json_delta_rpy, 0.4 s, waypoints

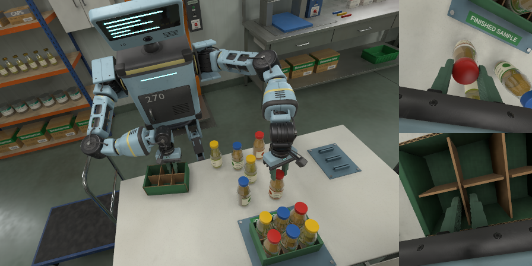R 382 -40 58, 18 -3 -98, -18 -98 0, 16. L 598 383 157, 10 2 -100, 21 -98 0, 39. Base. Camera 1046 101 878, -73 2 -68, 17 97 -15

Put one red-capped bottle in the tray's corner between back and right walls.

{"right": {"position": {"x": -3.9, "y": 1.1, "z": 45.4}}, "left": {"rotation": {"roll": 0.0, "pitch": 0.1, "yaw": 0.0}, "grip": 0.00}, "base": {"forward": 0.1, "left": 0.2, "turn_left": 0.0}}
